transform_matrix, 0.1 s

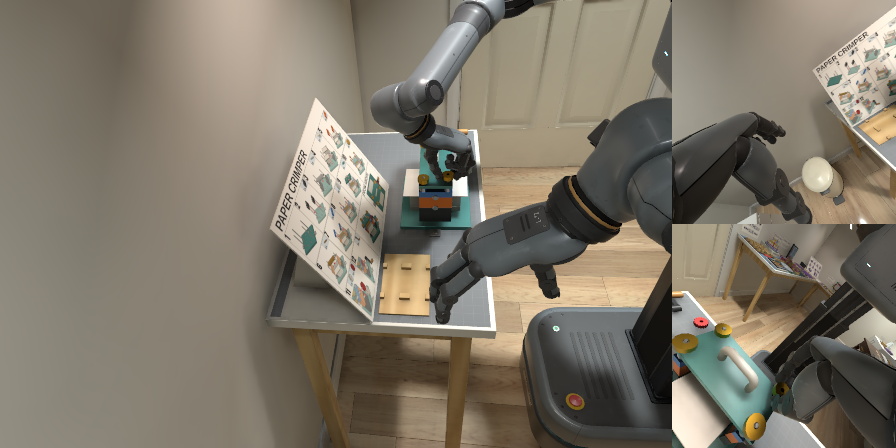R 496 -45 951, -2 -1 -100, -98 -20 2, 17, tips 17 28 123, 25 60 125, 6 62 125, -14 43 56. L 479 427 1158, 0 0 -100, -100 -1 0, 96, tips 17 13 122, 29 -106 123, 6 -107 125, -18 -107 121. Base. Camera 563 774 1609, 17 -70 -69, -99 -10 -14
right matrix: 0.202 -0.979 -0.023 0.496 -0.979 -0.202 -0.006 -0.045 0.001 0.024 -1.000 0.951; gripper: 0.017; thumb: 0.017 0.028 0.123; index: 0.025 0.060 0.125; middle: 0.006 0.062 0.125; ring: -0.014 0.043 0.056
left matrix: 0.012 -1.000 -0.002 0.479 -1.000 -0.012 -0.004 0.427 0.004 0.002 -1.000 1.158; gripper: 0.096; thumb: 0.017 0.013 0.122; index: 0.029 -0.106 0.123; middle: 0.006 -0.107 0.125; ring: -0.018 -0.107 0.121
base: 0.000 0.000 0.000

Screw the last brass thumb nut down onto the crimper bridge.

right matrix: 0.202 -0.979 -0.023 0.496 -0.979 -0.202 -0.005 -0.045 0.001 0.024 -1.000 0.947; gripper: 0.002; thumb: 0.019 0.040 0.120; index: 0.024 0.052 0.122; middle: 0.006 0.057 0.123
left matrix: 0.012 -1.000 -0.001 0.479 -1.000 -0.012 -0.004 0.427 0.004 0.001 -1.000 1.158
